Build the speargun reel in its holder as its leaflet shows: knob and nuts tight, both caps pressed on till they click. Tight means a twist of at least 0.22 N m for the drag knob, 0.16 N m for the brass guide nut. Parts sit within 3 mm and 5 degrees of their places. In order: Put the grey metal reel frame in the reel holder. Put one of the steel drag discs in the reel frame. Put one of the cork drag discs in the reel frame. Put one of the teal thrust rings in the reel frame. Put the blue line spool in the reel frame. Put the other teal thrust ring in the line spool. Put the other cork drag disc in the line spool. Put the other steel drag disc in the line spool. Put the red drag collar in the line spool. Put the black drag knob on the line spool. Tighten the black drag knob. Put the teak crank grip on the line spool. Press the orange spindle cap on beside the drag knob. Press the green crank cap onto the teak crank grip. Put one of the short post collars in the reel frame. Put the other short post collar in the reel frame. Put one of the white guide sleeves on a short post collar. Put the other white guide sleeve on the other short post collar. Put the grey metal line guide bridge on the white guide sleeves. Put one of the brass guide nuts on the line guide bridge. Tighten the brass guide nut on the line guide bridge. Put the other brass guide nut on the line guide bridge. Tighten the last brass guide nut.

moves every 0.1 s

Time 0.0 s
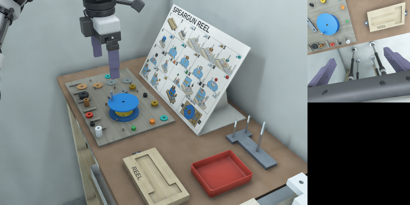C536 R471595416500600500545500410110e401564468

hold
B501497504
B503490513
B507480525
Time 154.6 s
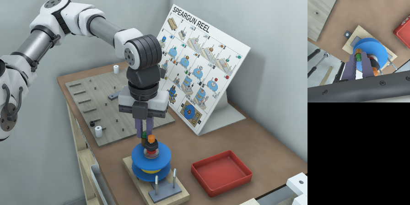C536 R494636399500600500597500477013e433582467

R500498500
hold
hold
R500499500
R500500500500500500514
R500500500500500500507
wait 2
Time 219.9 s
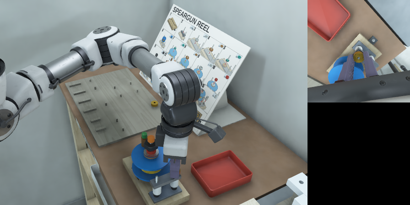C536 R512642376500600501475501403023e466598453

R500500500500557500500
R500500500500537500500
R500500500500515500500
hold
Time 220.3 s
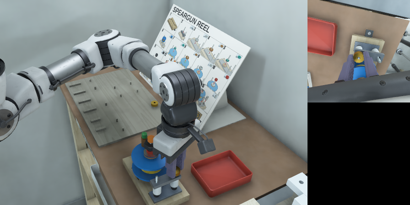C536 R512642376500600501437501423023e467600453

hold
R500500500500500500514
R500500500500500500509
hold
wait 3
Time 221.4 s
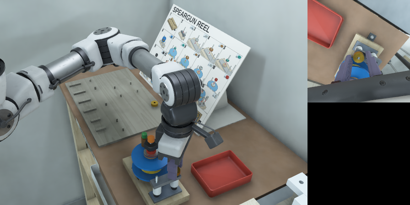C536 R512642376500600501472501404032e467599453

R500500500500440500500
R500500500500439500500
R500500500500439500500
R500500500500439500500
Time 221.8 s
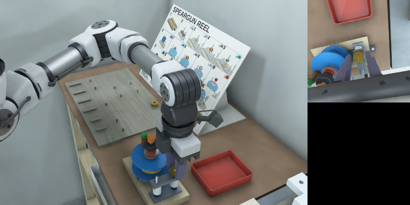C536 R512642376500600501554500416032e466594453

R500500500500440499500
R500500500500440499500e497490500
R499500500500439500500
R500500500500439500500
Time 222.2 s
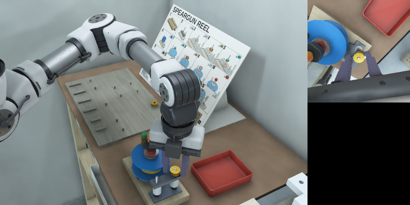C536 R512642376500600501599500484032e465589453

R500499500500439500500
R500499500500440500500
R500500500500439500500
R500500500500439499500
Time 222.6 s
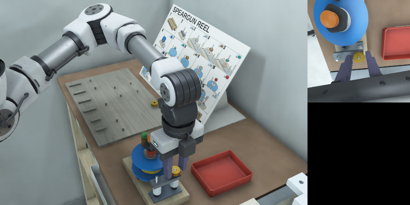C536 R512642376500600501577500564032e463582452

R500500500500439499500
R500500500500440500500
R500500500500440500500e498490498
R500500500500439500500e500502501
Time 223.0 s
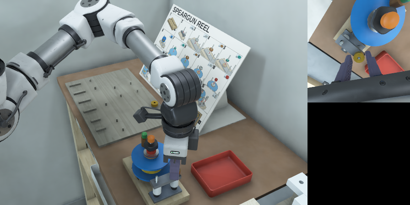C536 R512642376500600501504499600032e462576450

R500500500500439499500
R500500501500439499500e500503501
R500499500500440500500e501502500
R500500500500440500500e501500499
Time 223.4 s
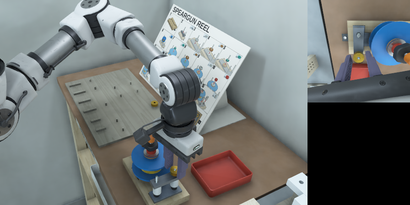C536 R512642376500600500428500569032e462577451

R500501500500439500500e501502500
R500500500500439500500
R500500500500443500469e498492498
R500500500500463500500
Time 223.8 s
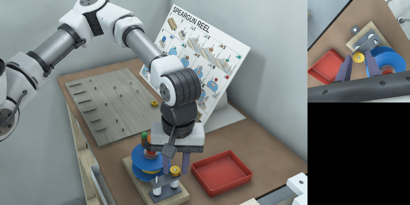C536 R512642376500600501400500496032e461575450

R500500500500485500500
hold
hold
hold
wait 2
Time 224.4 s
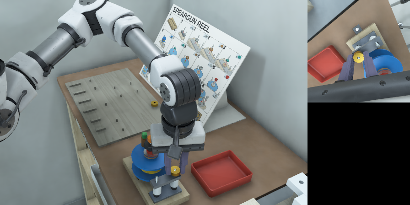C536 R512642376500600500400500491023e461574450

R500500500500523500500
R500500500500547500500
R500500500500560500500
R500500500500560500500
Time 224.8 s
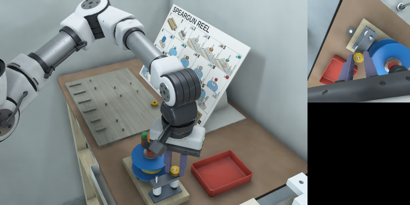C536 R512642376500600500409500541023e462578451

R500500499500560500500e505519503
R500500499500561500500
R500500500500561500500
R500500500500561500500
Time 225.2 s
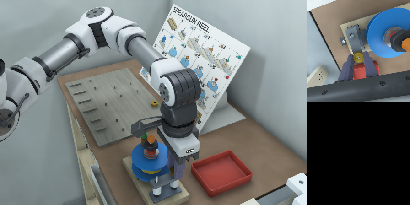C536 R513642376501600501470500595023e464585452

R499500500500561501500
R499500500500561501500e504517501
R500500500500560500500
R500500500500560500500
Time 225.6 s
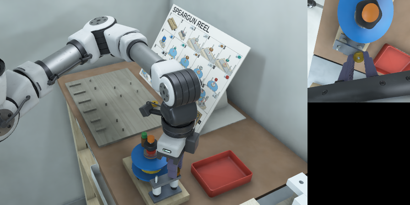C536 R512642376500600501542499591023e465592453

R500500500500561500500
R500500500500561500500
R500500500500561501500
R500500500500561501500e504512498
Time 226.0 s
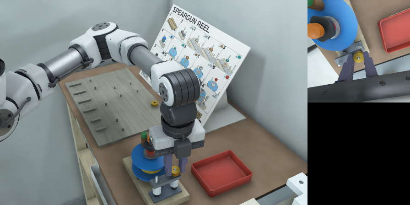C536 R512642376501600501598499519023e466596453

R500500500500561501500e501500499
R500500500500560500500e499495500
R500500500500560500500
R500500499500561501500
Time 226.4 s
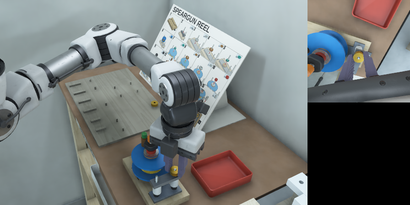C536 R512642376501600501579500439023e466596453

R500500499500561501500
R500500499500561501500e499496501
R500500500500561500500e498491500
R500500500500561500500
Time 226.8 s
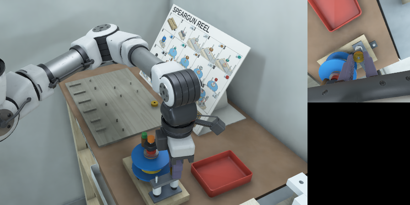C536 R512642376500600501506501400023e466596453

R500500500500561500500
R500500500500557500500
R500500500500537500500
R500500500500515500500
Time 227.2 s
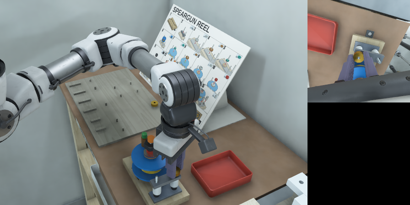C536 R512642376501600501438501421023e466599453

hold
hold
R500500500500500500515
R500500500500500500509
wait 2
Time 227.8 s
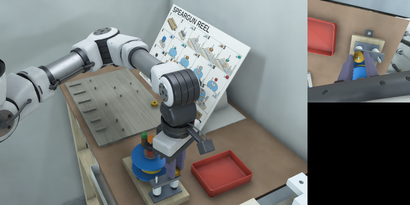C536 R512642376501600501436501423031e466599453

hold
hold
R500500500500496500500
R500500500500477500500
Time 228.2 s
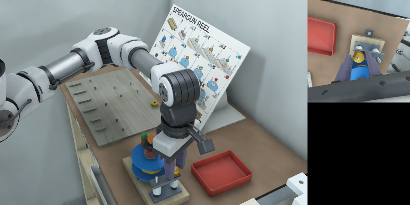C536 R512642376501600501438501422032e466599453

R500500500500455500500
R500500500500442500500
R500500500500439500500
R500500500500439500500
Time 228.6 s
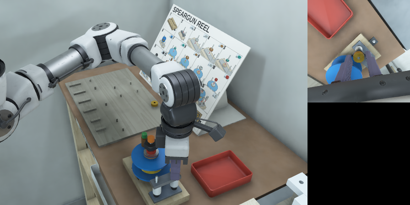C536 R512642376500600501504501400032e466595453

R500500500500439500500
R500500500500440499500
R500500500500440499500e498489499
R500500500500439500500
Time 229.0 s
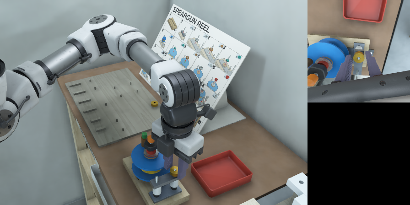C536 R512643376501600501570500428032e465589453

R500500500499439500500
R500500500500439499500
R500499500500440499500
R500499500500440500500
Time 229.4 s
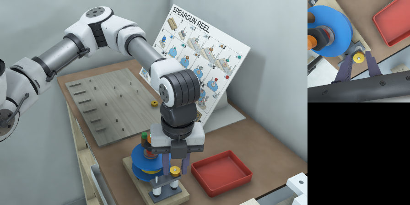C536 R512643376501600501600499505032e464584452

R500500500500439500500
R500500500500439500500
R500500500500439499500
R500500500500439499500e498493499
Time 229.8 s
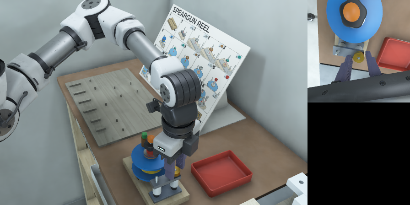C536 R512642376500600501562499578032e462576451

R500500500500440500500e500503502
R500500500500440500500
R500500500500439500500e500503501
R500500500500439499500e500502501
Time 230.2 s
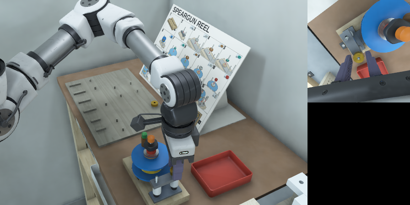C536 R512642376500600501473499596032e462576451

R501500500500439499500e500502501
R500500500500440500500e501502500
R499500500500440500500
R500500500500439500500
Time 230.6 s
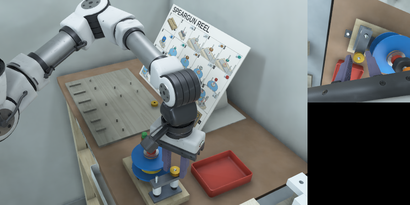C536 R512642376500600500410500544032e462577451

R500500500500443500469e497483494
R500500500500463500500
R500500500500485500500
R500500501500497500500
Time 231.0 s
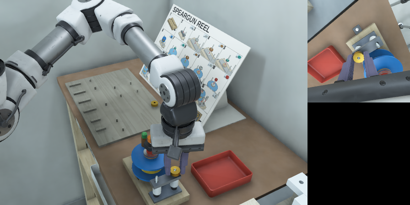C536 R512642376500600500400500491023e461572449

R500500500
hold
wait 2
R500500500500524500500
R500500500500547500500
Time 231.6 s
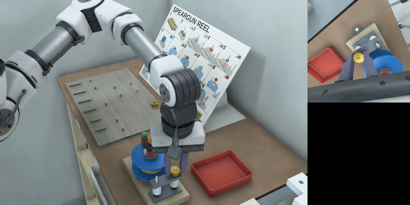C536 R512642376500600500400500500023e461573450

R500500500500560500500
R500500500500560500500e505521505
R500500500500561500500
R500500500500561500500
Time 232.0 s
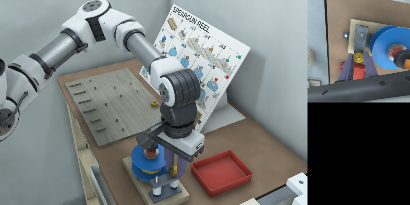C536 R512643376501600501433500574023e463581452

R500500500500561500500
R500500499500560501500
R500500499500560501500e505518501
R500500499500561500500
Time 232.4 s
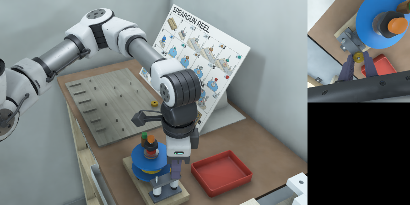C536 R512643376500600501511499599023e464587453

R500500500500561500500
R500500500500561500500
R500500500500561500500
R500500500500561500500
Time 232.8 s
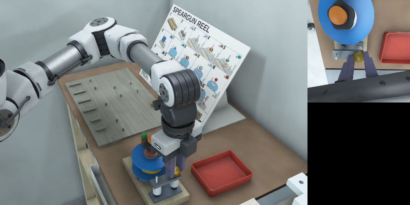C536 R512643376501600501582499557023e465592453

R500500500500561501500
R500500500500561501500e504514499
R500500500500560501500
R500500499500560501500
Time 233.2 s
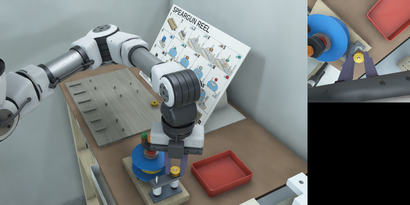C536 R512643376500600501599500487023e466597453

R500500500500561500500e499492499
R500500500500561501500
R500500500500561501500
R500500500500561501500
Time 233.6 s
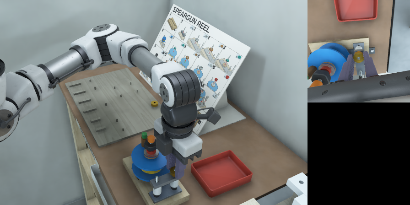C536 R512643376500600501547501412023e466597453

R500500500500561500500e499498501
R500500500500560500500e498493501
R500500500500560500500
R500500500500557501500
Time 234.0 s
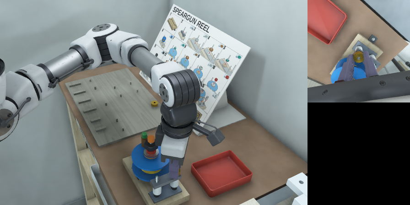C536 R512643376501600501475501403023e466597453

R500500500500538501500
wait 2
R500500500500500500500
hold
R500500500500500500514
R500500500500500500509
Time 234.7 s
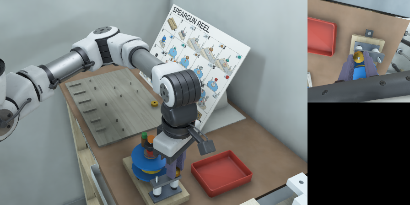C536 R512643376500600501436501423023e467598453

hold
hold
hold
hold
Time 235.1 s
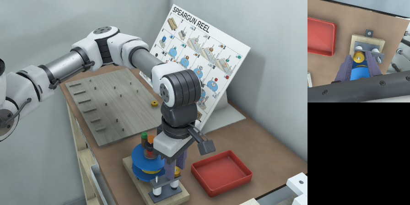C536 R512643376500600501436501423032e467598453

hold
hold
R500500500500487500500
R500500500500465500500
R500500500500447499500
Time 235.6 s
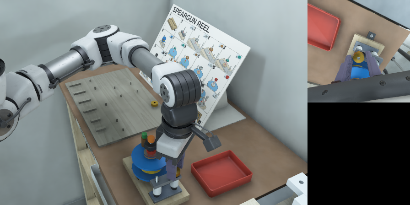C536 R512643376500600501462501407032e466597453

R500500500500440499500
R499500500500439500500
R500500500500440500500
R500500500500440500500
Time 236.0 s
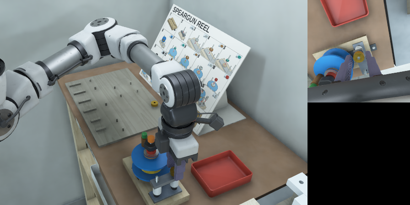C536 R512643376500600501544501410032e465592453

R500500500500439499500
R500500500500439500500
R500500500500439500500
R500500500500440500500
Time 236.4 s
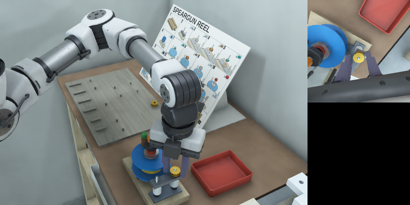C536 R512643376500600501597500474032e464586452

R500500500500440499500
R500499500500439499500
R500499500500439499500
R500500500500439500500
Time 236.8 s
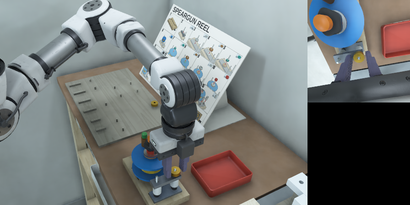C536 R512643376500600501584499555032e463579451

R500500500500440500500
R500500500500439499500e500501500
R500500500500439499500
R500500500500439499500e500504502
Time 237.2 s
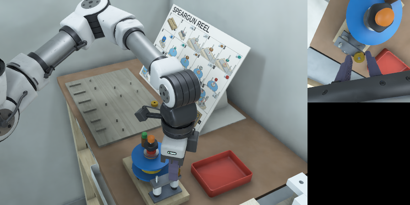C536 R512643376500600501514499599032e462577451

R500500501500440500500e499500501
R500500500500440500500e499498500
R500500500500439500500e500503501
R500500499500439500500e500501501
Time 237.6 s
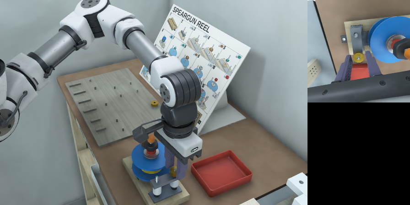C536 R512643376500600501435500576032e462577451

R500500500500439500500e499495499
R500500501500439500500e500500500
R500500500500440499500e499499500
R500500500500452499469
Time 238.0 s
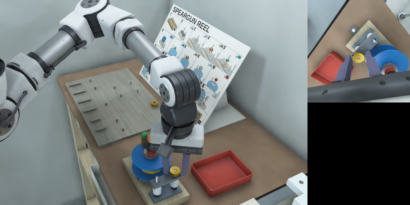C536 R512643376501600500400501504032e462577451

R500500500501474500500
hold
hold
hold
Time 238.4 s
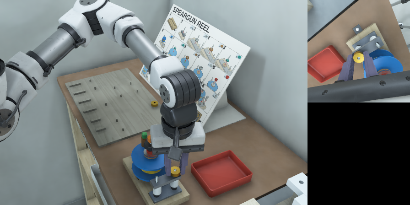C536 R512643376500600501400500490023e462574450

hold
hold
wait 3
R500500500500524500500
R500500500500549500500e503518505
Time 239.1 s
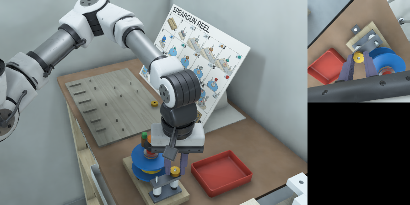C536 R512643376501600501401500511023e462575450

R500500500500562501500
R500500500500562501500
R500500500500562501500
R500500500499562501500
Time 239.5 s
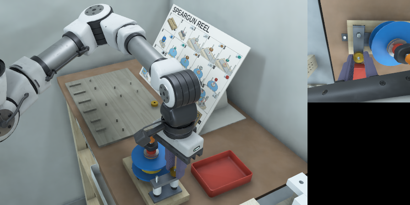C536 R512643376500600501444499583023e463583452

R500500500500562501500
R500500499500562500500e504518502
R500500499500563500500
R500500499500563500500
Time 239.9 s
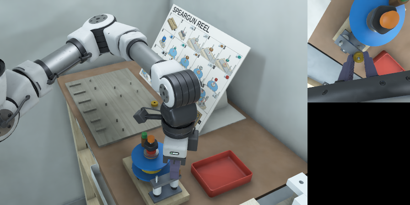C536 R512643376500600501527499596023e465589453

R500500500500563501500
R500500500500562501500
R500500500500562501500
R500500499499562500500e502515501
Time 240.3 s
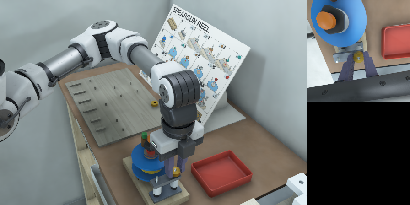C536 R512643376500600501586499551023e466594453

R500500499499563501500
R500500500500563501500
R500500500500562501500e499495500
R500500500500560501500
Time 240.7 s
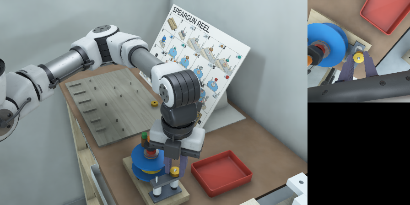C536 R512643376500600501591500458023e466597453

R500500500500551500500
R500500500500540500500
R500500500500533500500
R500500500500530500500
